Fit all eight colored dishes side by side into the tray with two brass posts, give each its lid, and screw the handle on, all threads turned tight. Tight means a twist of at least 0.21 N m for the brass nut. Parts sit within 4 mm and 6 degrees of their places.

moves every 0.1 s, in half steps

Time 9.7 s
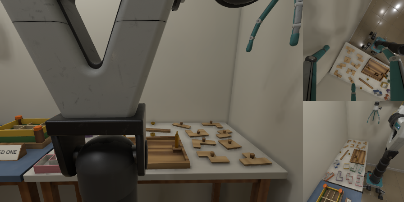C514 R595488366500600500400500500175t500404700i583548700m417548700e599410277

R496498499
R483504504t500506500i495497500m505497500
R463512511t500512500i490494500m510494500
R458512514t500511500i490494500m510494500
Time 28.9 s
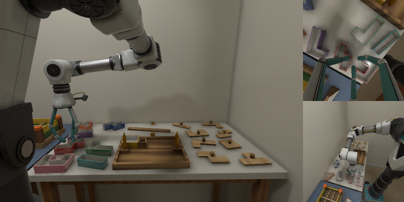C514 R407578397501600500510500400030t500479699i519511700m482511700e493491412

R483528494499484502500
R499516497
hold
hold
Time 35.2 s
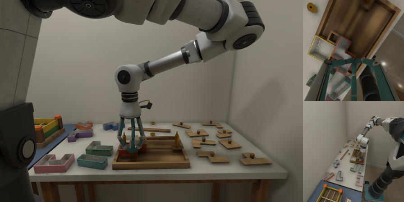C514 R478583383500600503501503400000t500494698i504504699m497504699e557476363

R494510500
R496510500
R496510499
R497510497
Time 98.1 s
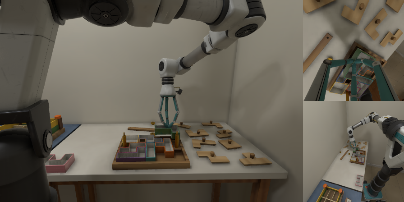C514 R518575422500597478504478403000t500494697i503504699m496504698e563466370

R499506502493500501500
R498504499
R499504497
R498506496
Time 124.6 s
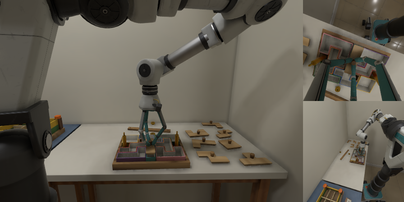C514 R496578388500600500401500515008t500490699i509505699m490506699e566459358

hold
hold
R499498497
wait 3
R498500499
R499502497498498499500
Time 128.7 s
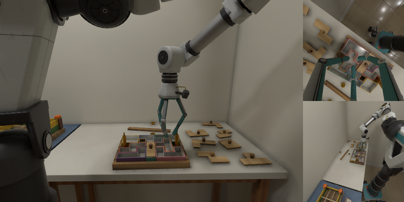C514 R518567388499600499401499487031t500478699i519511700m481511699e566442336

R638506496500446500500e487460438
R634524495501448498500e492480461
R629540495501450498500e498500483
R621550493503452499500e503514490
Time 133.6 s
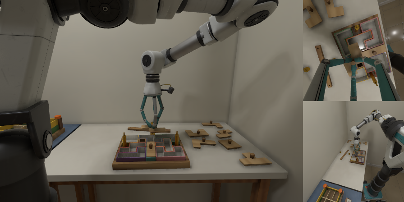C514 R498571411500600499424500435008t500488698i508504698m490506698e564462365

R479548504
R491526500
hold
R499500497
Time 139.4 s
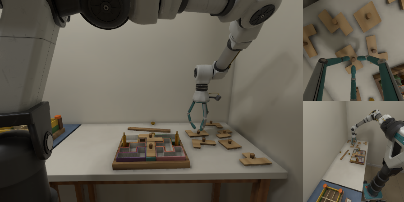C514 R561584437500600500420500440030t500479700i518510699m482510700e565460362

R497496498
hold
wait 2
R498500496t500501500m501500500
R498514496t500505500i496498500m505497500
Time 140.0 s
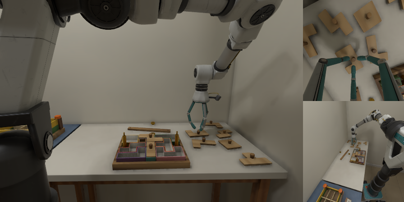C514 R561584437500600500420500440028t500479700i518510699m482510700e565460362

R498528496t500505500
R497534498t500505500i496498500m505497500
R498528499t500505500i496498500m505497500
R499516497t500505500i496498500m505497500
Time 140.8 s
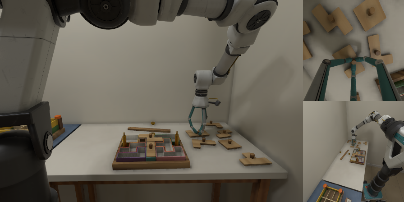C514 R561591437500600500420500440010t500489699i511507699m491505699e564463365

Rt500516494i480488491m519489491
hold
R497492498
R496476495
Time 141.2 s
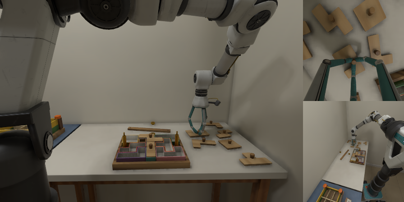C514 R561590437500600500420500440008t500490699i511506699m492505699e564463365

R493456492
R480436475
R464422454500502500500e510458453
R450416437500504500500
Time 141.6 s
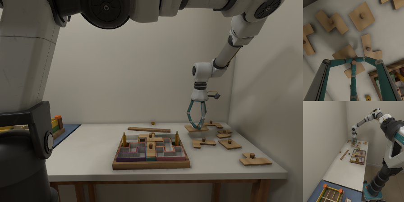C514 R557579432500600500420501440008t500490699i511506699m492505699e565457359

R444418429
R440424423499504502500
R437426421499504502500
R435426420497504501500
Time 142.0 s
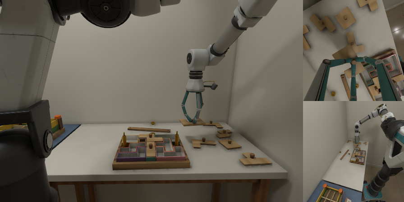C514 R547566419500600501418501442008t500490699i511506699m492505699e566446347

R434430417497504501500
R430442412499506502500
R425460405499506502500e489458439
R419482399499506502500m519491492e488468447
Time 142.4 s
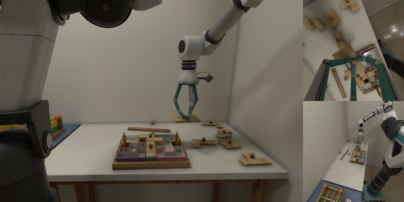C514 R534556403500600501417501445008t500490699i511506699m492505699e564435335

R414500396e490474460
R414514396499506502500e491478472
R417526400e494488490
R435546420497504501500e504510514
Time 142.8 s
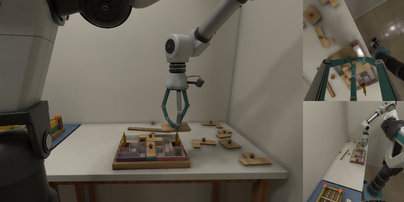C514 R521559386500600501415501447008t500490699i511506699m492505699e563431329

R456566448
R478578474
R490578490500502500500
R495562497
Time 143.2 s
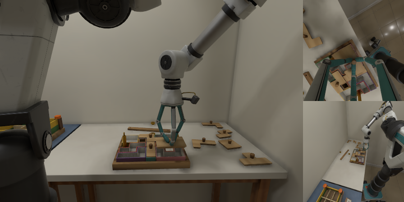C514 R516573379500600500414500449008t500490699i511506699m492505699e565438337

R497544498
R497524498
hold
hold
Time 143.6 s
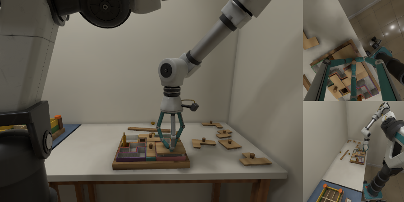C514 R516578379500600500414500449008t500490699i511506699m492505699e566442342

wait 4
R496498500
hold
hold
Rt501514494i480487490m518491492
hold
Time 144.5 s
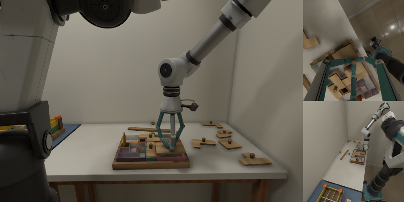C514 R516578379500600500414500449008t500490698i511506699m492505699e566442342

hold
R497502501
R497504501499502502500
R497508501
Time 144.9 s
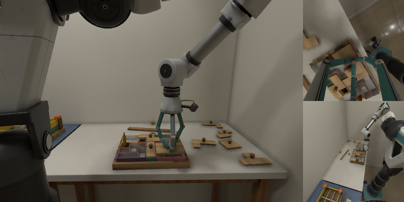C514 R515579380499600500414500449008t500490698i511506699m492505699e566443342

R496510500
R497512498
R497512498
R498512499
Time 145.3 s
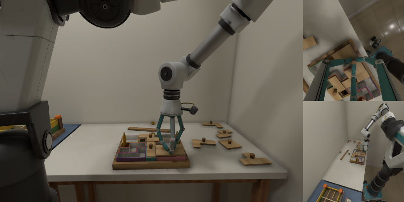C514 R515581380499600500414499450008t500490698i511506698m492505699e566444344

R498510499
hold
R498498499
hold
Rt501514495m518492493
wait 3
Rt501513495i481488491m517493493
Rt500506498i491494496m508496497
Rt500499500i500500501m500500501
R497498498i501500500m499500500
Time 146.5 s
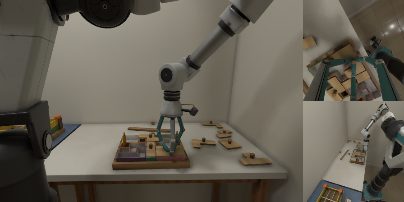C514 R515582380499600500414499450010t500489698i512506699m492505699e566445345

Rt500499500i501501500m498501500
Rt500499500i502501500
Rt500497500i503502500m497502500
Rt500492500i507504500m491505500
Rt500491501i508505501
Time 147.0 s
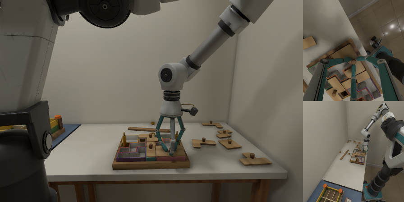C514 R515582380499600500414499449025t500482699i518510699m484509699e566445345

Rt500495501i504503501m495503501
Rt500497501i500500501
R498486499t500497501i498499500
R497468501
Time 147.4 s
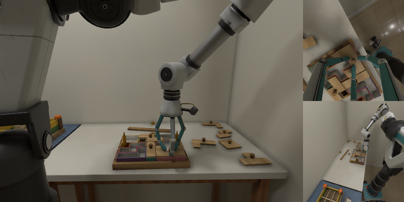C514 R515581380499600500414499450031t500478700i519511700m482511700e566444344

R502442513500494500500
R510424531500486500500t500501500
R520416555500476500500
R528418576500468500500
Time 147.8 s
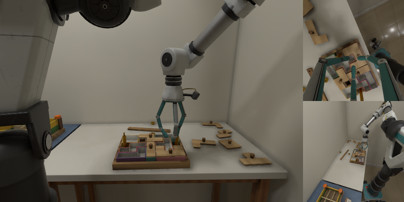C514 R518568387499600500419499441030t500478700i519511700m482511700e565437338

R534430595500460500500e499498493
R541444610501454498500
R543460619501450498500
R544474617501452498500
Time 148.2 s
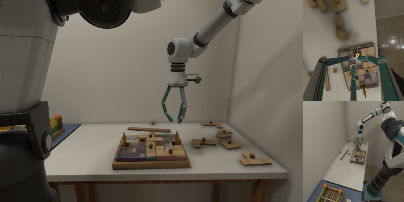C514 R526558406500600499439500421030t500478700i519511700m482511700e565439340

R533494592502462501500
R519514552502476501500
R505520519
hold
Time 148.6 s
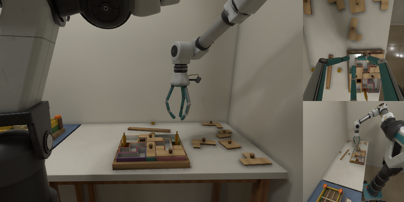C514 R530560416499600499451499413030t500478700i519511700m482511700e566444347

hold
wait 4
R499498497
hold
hold
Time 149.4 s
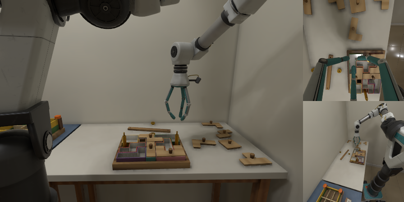C514 R530561416500600500451500413030t500478700i519511700m482511700e566444347

hold
B500499500
B497491500
B494479500
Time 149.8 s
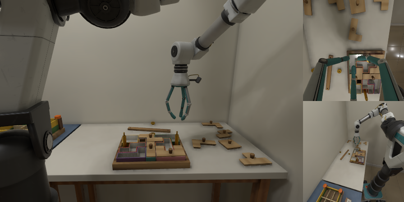C514 R530560416500600500451500413030t500478700i519511700m482511700e567444347

R505500498500500500500 B490466500
B488456499
B486452499
B487455500
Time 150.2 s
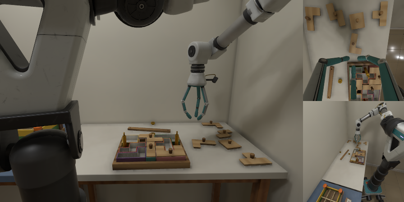C514 R552561416500600500450500413030t500478700i519511700m482511700e585444347

B489463500
B492475500
B496490500
hold
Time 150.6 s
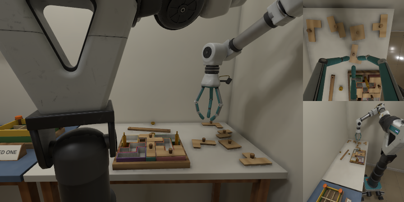C514 R564562417499600500450499413030t500478700i519511700m482511700e598444347

hold
hold
hold
hold
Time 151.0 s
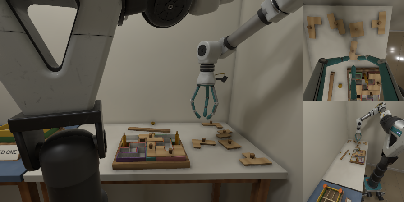C514 R559560416501600500451500413030t500478700i519511700m482511700e596444347

R511522501 B500500500
R509542500
R504564500
R503576502
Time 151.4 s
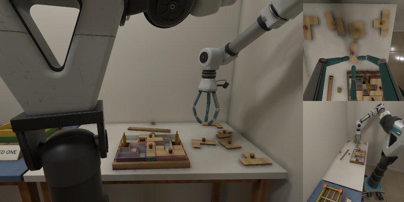C514 R561569416500600500451500413030t500478700i519511700m482511700e597446350

R505582503
R506580501
R503564499
R501544498
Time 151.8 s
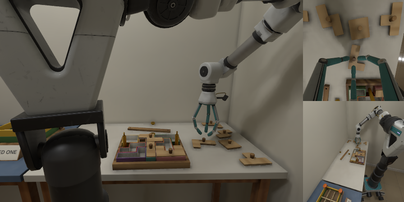C514 R563582417500600500451499413030t500478700i519511700m482511700e596452356

R499524497
hold
hold
hold
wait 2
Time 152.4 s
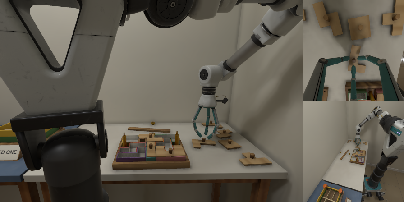C514 R563585417500600500451500413030t500478700i519511700m482511700e596454358

R493510496502500501500t500506500i496497500m505497500
R490524494
R490530494t500506500i496498500m505497500
R493526496t500506500i495498500m505497500
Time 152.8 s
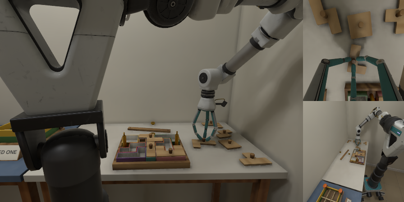C514 R562589417499600500451500413017t500486700i514508700m487508700e596455359

R495516497t500506500i496498500m505497500
Rt500506500i496497500m505497500
Rt500504498i495497498m505497498
Rt500509496i487492495m512493495
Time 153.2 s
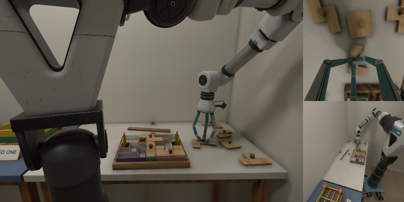C514 R561590417499600500451500413011t500490700i512507700m490506700e596457360

R499498497t500515494i480488491m519489491
Rt500516493i478488490m520489490
Rt500515494
R497492498i480489491
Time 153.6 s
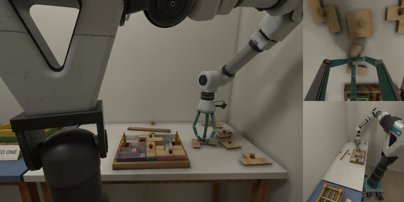C514 R561591417499600500451500413008t500491699i511506699m491505699e596457360

R495476497500498500500m519490491
R489456499500492500500
R468434500500472500500
R443418500501450498500
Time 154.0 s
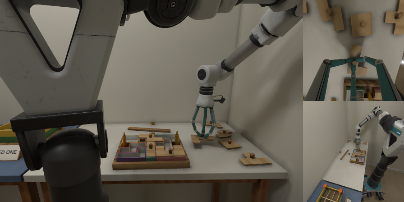C514 R558583417499600500460500409008t500491699i511506699m491505699e596454358

R425410499501432498500
R417410497500424500500e502496492
R413412495500418500500i479489491m520491492e502504497
R411416491500416500500
